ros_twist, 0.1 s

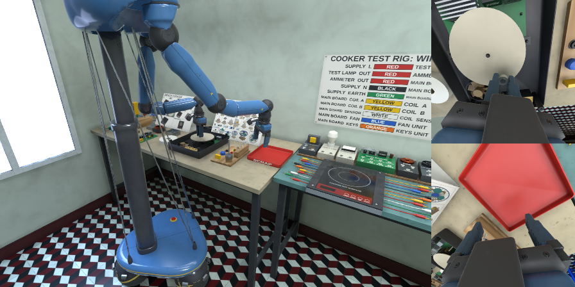R 614 -112 108, 0 16 -99, 3 -99 -16, 94. L 327 176 99, 0 1 -100, 20 -98 -1, 21. Base. Camera -92 -1169 612, 34 86 -38, 93 -37 -2

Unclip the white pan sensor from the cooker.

right_twist: {linear: {x: 0.000, y: 0.000, z: 0.000}, angular: {x: 0.00, y: 0.00, z: 0.00}}
right_gripper: {position: 0.094}
left_twist: {linear: {x: -0.107, y: -0.170, z: -0.021}, angular: {x: 0.00, y: 0.00, z: 0.00}}
left_gripper: {position: 0.010}
cmd_vel: {linear: {x: 0.000, y: 0.000}, angular: {z: 0.00}}
